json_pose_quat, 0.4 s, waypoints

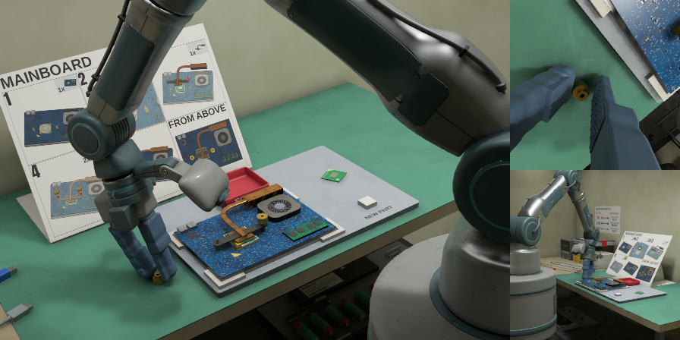R 374 371 22, -20 -23 -95, -62 -73 31, 22. Camera -555 439 710, 85 -20 -49, -26 -96 -5
{"arm": {"position": [0.374, 0.371, 0.022], "rotation": [0.145, 0.928, -0.340, -0.054], "gripper": 0.022}}

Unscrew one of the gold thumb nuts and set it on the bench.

{"arm": {"position": [0.375, 0.371, 0.016], "rotation": [0.144, 0.928, -0.340, -0.054]}}
